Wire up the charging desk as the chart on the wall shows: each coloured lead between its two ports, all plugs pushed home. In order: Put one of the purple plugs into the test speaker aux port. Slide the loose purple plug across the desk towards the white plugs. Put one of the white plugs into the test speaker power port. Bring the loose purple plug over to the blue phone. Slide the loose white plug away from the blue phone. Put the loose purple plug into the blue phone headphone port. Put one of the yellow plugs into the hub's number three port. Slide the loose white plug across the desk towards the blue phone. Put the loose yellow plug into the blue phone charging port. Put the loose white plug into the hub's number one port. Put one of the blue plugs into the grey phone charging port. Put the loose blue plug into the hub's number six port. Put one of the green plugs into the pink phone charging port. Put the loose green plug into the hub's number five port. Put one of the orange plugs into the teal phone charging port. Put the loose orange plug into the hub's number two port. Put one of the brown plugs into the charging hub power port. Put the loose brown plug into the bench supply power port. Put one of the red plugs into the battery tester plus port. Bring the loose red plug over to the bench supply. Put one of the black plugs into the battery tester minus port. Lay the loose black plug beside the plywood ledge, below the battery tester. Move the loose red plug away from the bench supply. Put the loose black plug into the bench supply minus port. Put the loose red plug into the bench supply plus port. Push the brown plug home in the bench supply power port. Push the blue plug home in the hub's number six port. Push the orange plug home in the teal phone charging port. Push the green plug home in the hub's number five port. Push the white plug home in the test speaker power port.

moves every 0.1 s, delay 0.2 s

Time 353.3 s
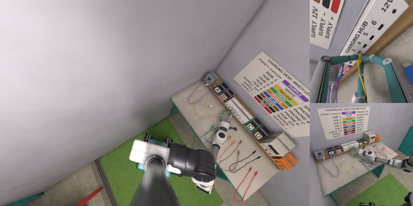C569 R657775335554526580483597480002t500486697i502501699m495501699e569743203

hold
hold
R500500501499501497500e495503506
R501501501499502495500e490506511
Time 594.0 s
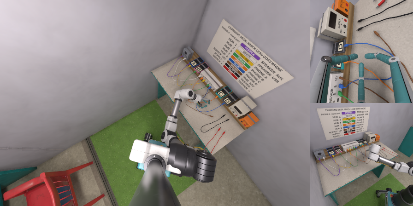C569 R606766347575565491436576513022t500482700i515509700m485508700e517742275

R492500475499518507500e516499509
R494500483499512505500e512499507
hold
hold
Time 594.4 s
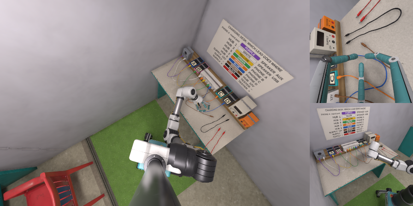C569 R603766337566571475434570527022t500482700i515509700m485508700e521742277

hold
hold
R506506496500499498500
R514512492499497496500
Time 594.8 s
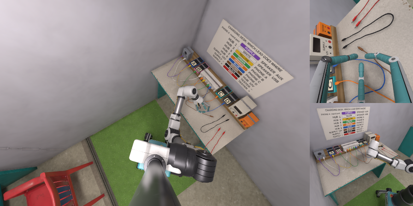C569 R602766336564572472434570529022t500482700i515509700m485508700e521742277

R525522487498495494500
R533527483498493493500
R537532481498494494500
R536533482499495495500
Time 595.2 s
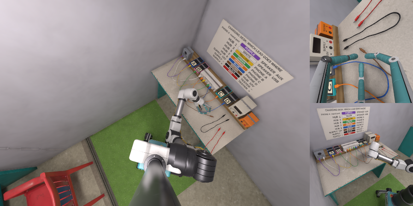C569 R610772333568568474437573524022t500482700i515509700m485508700e525745272

R526532487
R515529492
R506521496
R501514498t500503500i497499500m503499500
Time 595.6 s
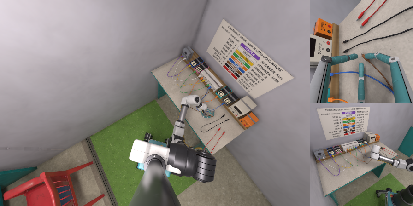C569 R620782328572565476439576521022t500482700i515509700m485508700e530748265

R499508499t500506500i495497500m505498500
R499505500m505498500
R499504500t500505500i496499500m504499500
R499504499t500504499i495499499m505498499
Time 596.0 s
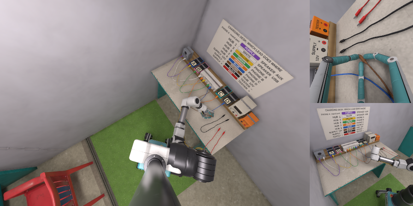C569 R620785328573565476439576521011t500488700i511505699m489505699e531749264

Rt500504499i494499499m505499499
Rt500503499i494500499m506499499
R500500499
R500498499t500503499i494500499
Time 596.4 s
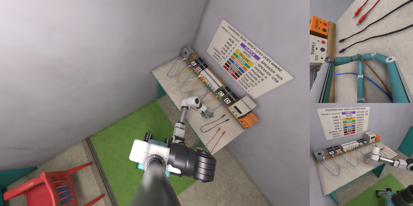C569 R620786328573565476439576521007t500491699i510502699m490503699e531749264

R500495499
R500491499
R499485500
R499482500i495499498m505499498
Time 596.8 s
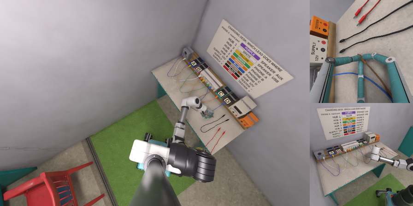C569 R620785328572565476439576521006t500493699i510504700m490504700e531749264

R498485500i495500499
Rt500500501i496500499m504500499
hold
hold
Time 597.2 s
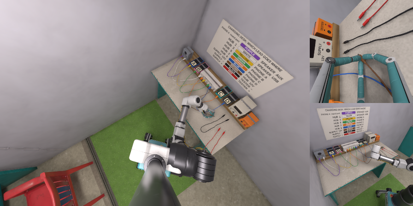C569 R620780328572565476439576521006t500493699i510504700m490504700e531748265

R499500499
hold
Rt500499500m503500499
R499498499i497500499
R499489499
R499476500
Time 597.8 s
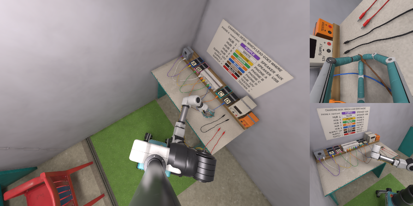C569 R620779328572565476439576521007t500492700i510504700m490504700e531748265

R499460500
R499447500
R502439500500499502500
R507437501501498505500
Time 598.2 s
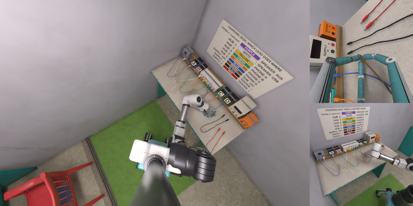C569 R620771328572565476439576521008t500492700i510505700m490504700e531747267

R523446506501497507500
R539458511502496509500
R553471515502496510500
R560478517503496510500e540474545
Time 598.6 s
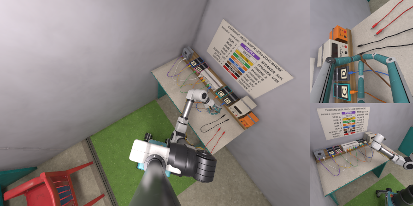C569 R625752330569569479434572520008t500492700i511505700m490505700e537744278

R562482519503496510500e538469546
R560485521503495510500e540466543
R557491524503495509500e544466536
R551497524503496508500
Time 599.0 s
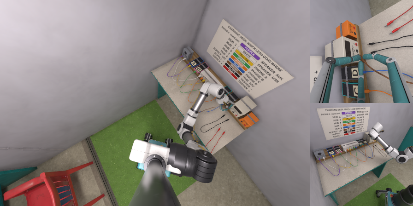C569 R644745336561578483425563519008t500492700i511505700m490505700e549734292

R534500518502497506500
R517500510
hold
hold
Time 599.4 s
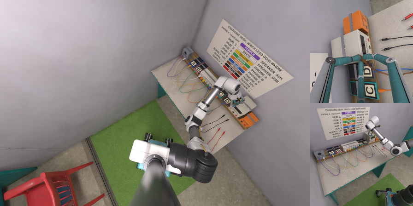C569 R658744343554583487418555517008t500492700i511505700m490505700e560726299

hold
hold
R498505501501500498500
R497509502501501497500
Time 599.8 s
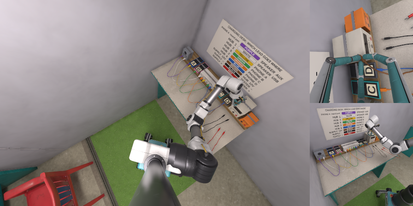C569 R659744344554584488418555517008t500492700i511505700m490505700e560726299

R497512503
R498511502500501497500
R498508501t500499499i498500499m502500499
Rt500497500i500501500m500501500
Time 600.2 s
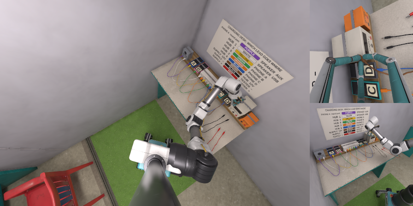C569 R659746345556582488420557518008t500492700i511505700m490505700e559728298

Rt500495501i501502500m498502500
Rt500496501
Rt500497500i501502500m499502500
Rt500499500
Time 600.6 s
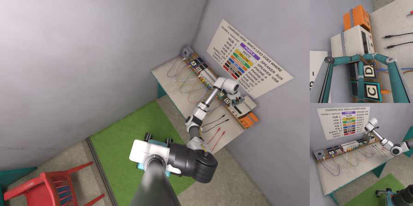C569 R659748345557581488420558518012t500488700i512506700m489506700e558728297

R498501500
R497502500500500499500
R495505500498500492500
R495507500497500485500
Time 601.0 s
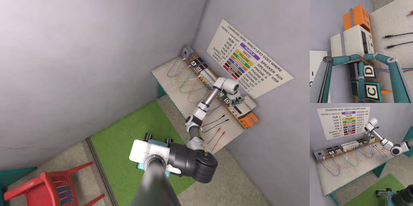C569 R659748345557581488420558518015t500486700i512507700m488507700e558729297

R494508500495500480500
R495508500495500478500t500502499
R496508500495500477500
R497508500495500478500t500503499
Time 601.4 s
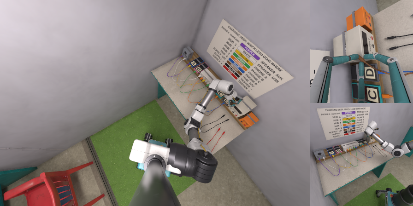C569 R659749345569571485431570515016t500485700i512507700m488507700e555734291

R497505500497500484500
Rt500504499
hold
R499501499500500499500
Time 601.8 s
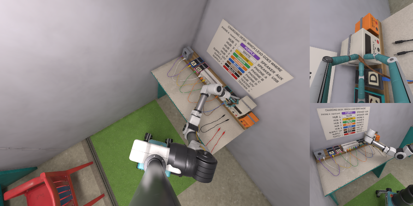C569 R659750346583553482448585512016t500485700i512507700m488507700e554739284

hold
Rt500504499
R499501499500500499500t500502500i497499500m502498500
R498502500499500495500t500501500i495497500m505497500
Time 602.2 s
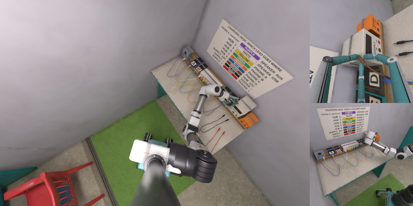C569 R659750345584552482450586512015t500486700i512507700m488507700e555739284

R497503500497500490500i495497500
R496504500496500485500i495497500m505497500
R497504500496501483500t500504498i496498498m504498498
R497504499496501483500t500509497i490495496m510495496
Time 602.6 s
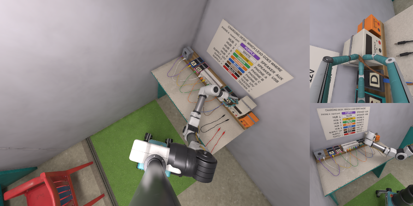C569 R659750346587546481455589510010t500485700i509505700m491505700e555740282

R497504499496500484500m510494495
R498503499497500488500i491494496
R498501498499499493500i491494496m511494495
R493498495500496497500t500508497i490493495m512493495
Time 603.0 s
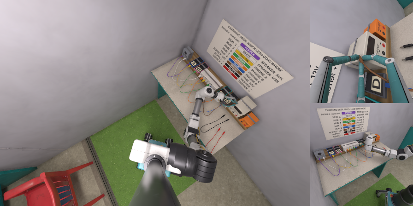C569 R658750346594528478473596506007t500487699i507505700m492504700e557742278

R485497490500492499500t500509497i489492495m514492494
R478498483500486500500t500510497i488492495m515492494
R476501477500481500500t500511496i487491494m516491493
R481508475500478500500t500513496i485490493m516490493
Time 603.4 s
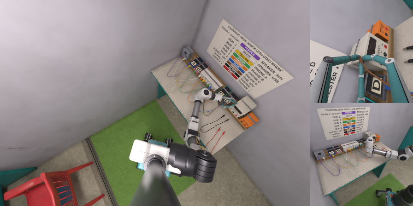C569 R656750344596524484476597504006t500487699i506504699m493504699e554746270

R489515475500477499500
R497522478500477499500e504511426
R502526481500476499500
R504529485500476499500
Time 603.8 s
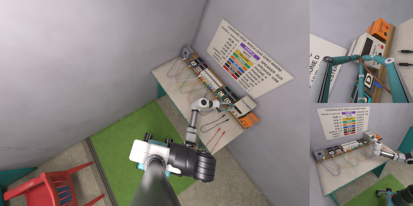C569 R651753338597524507476597498005t500488699i506504699m493504699e553752246

R503530488500476500500
R502531492500476500500
R501532494500477500500
R500532496500482500500m516489492
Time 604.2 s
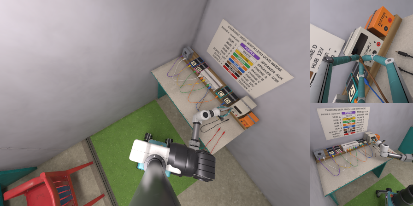C569 R652762336591524533478597491005t500488699i506504699m493504699e559751224

R499529497500488500500
R499520498
hold
R499504499
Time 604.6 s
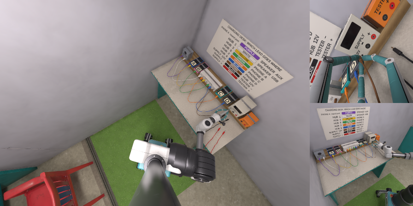C569 R651772336583524550480597487005t500488699i506504699m493504699e564748214

hold
hold
hold
R503502503501502499500
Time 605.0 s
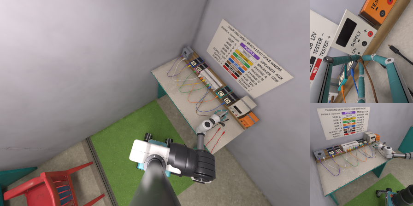C569 R651774336582524551480597487005t500488699i506504699m494504699e564748214

R506503506501504499500
R508503508502505499500
R508502507501504499500
hold
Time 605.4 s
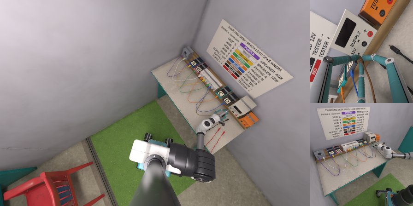C569 R653774337584523549480597489005t500488699i506504699m494504699e564749217

hold
hold
Rm515488493
hold
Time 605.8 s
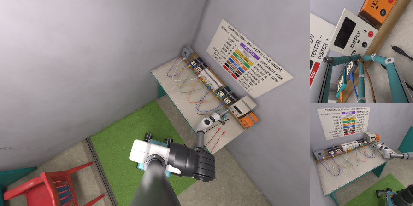C569 R655775338585522547481598490005t500488699i506504699m494504699e564749220

hold
R500500500t500516494i481488491m519486490
R501500500t500517494i480487490m520486490
Rm521486489
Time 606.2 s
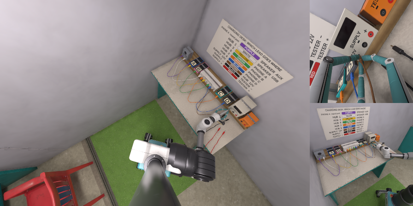C569 R655774338585522547481598490005t500488699i506504699m493503699e564749220

R502500500
R502500501
hold
R502500501
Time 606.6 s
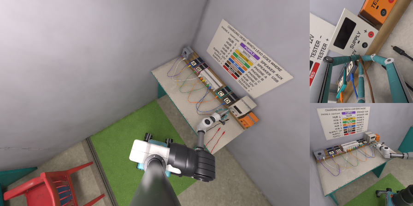C569 R655774339585522547481598490005t500488699i505503699m493503699e565749220

R503500502
hold
hold
R502500501
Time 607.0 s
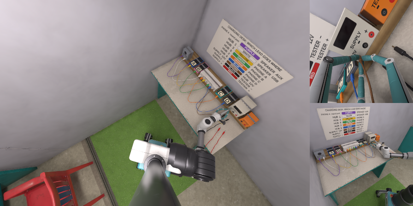C569 R656774339585522547481598490004t500488699i505503699m493503699e565749221

hold
hold
R503500501t500519492i479485489m523484488
R504500501t500520492
R506500502
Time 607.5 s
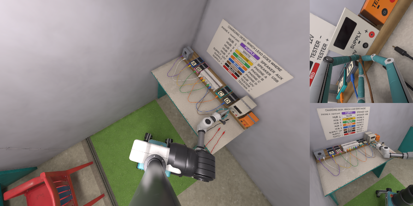C569 R656774339585522547481598490004t500488699i505503699m493503699e566749221

R506500502
R505500502500500500500
R505500502
hold
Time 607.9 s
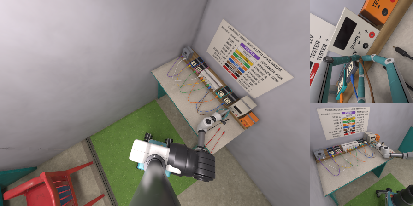C569 R657774340585522547481598490004t500488698i505504699m494504699e567749221

Ri478484488m523483487
R504500502500500500500
hold
hold
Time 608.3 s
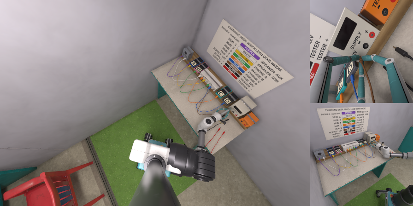C569 R658774340585522547480597489004t500488698i505504698m494504698e567749221

R506500502t500522492i475482486m526481486
R507500503t500523491i474481485m527480485
R508500504
R509500505500500500500
hold
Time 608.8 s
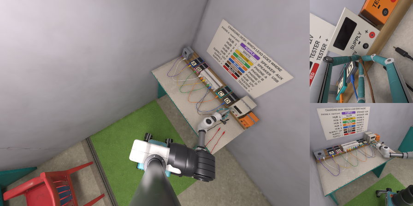C569 R658774340585522547480597489004t500488698i505504698m494504698e568749222

hold
hold
hold
R502500500t500511496i487490493m514489493
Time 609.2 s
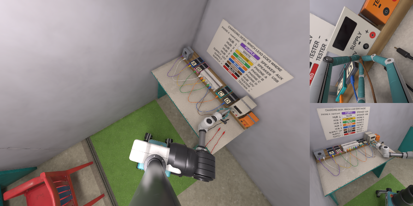C569 R659774340585523548480597489004t500489698i505504698m494504698e568749222

R499500498t500499500i500500501m500500501
R497500497i501500500m499500500
R495500496t500499500i501501500m499501500
R488500493t500499500i502501499m499500499
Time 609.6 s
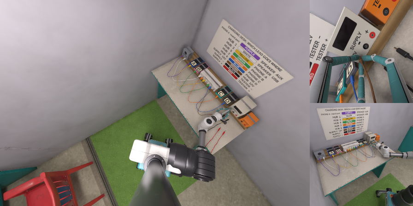C569 R658774340585523548480597489008t500487698i506505699m492505699e567749221

R481499489499500501500t500498500i502501500m499501499
R473494485497499505500t500497500i502501500m499501499
R471486482494498510500
R474476484492496514500i505502500m496502500
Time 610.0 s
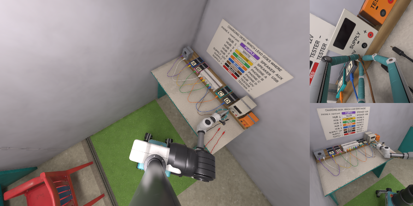C569 R653774337585525547479597488012t500484698i508506699m490506698e563749218

R478469489491496515500t500500501i506502501m496502501
R475471503493496512500
R468479517t500500501m498501501
R461484528
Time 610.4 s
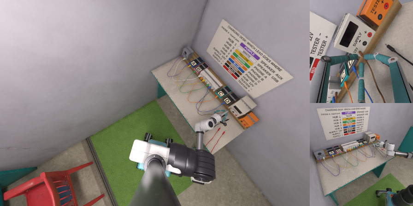C569 R645766333577541548465591479020t500483699i514508699m486508699e564747213

R457485533
R456484534
R459486532
R466488526e483506529
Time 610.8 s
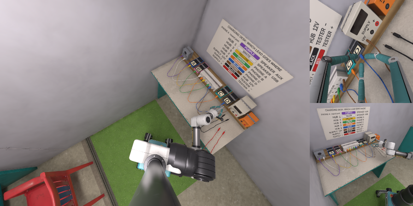C569 R631761343576544548463590477021t500483700i514508700m485509699e560750222

R474492519
R484495511
hold
R497499501
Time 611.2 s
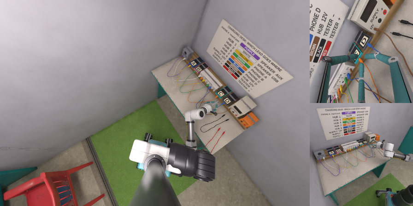C569 R622758350576544548463590477021t500483700i514508700m485509699e556752230

hold
hold
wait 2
B496496500
B489489500
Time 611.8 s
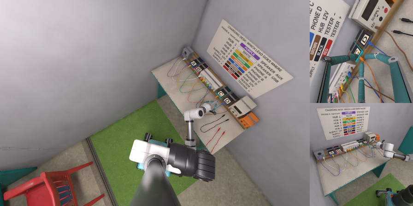C569 R622758351576544548463590477021t500483700i514508700m485509699e555752230

B481480500
B473472500
B466465500
B461459499
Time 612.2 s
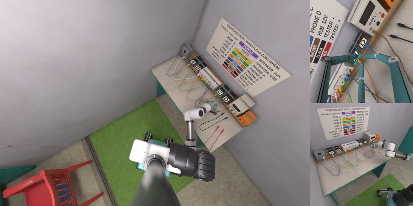C569 R624757349576544548463590477021t500483700i514508700m485509699e559752229

B457455499
B454453500
B452452500
B452452499
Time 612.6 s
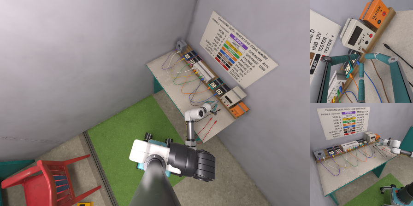C569 R623758350576544548463590477021t500483700i514508700m485509699e557752230

B453453499
B456455500
B460459500
B465464499
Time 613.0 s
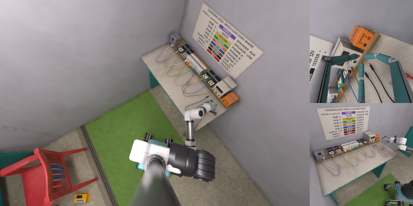C569 R622758351576544548462590477021t500483700i514508700m485509699e555752231

B472471499
B479479500
B487487500
hold
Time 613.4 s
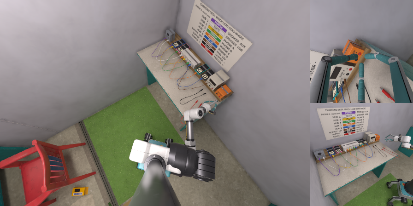C568 R620758352576544548462590477021t500483700i514508700m485509699e553752232

R497500501
hold
hold
hold
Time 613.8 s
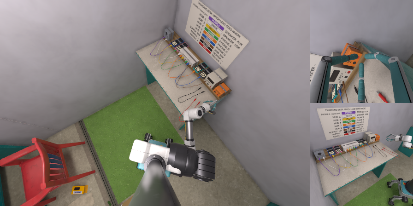C568 R618757352576544548463590477021t500483700i514508700m485509699e550752233

hold
hold
hold
hold
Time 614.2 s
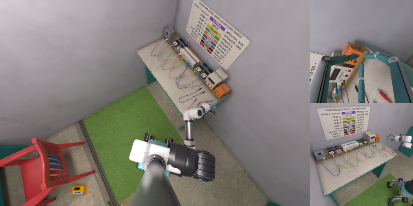C569 R619757351576544548463590477021t500483700i514508700m485509699e553752232

hold
hold
hold
R490502498498497502500
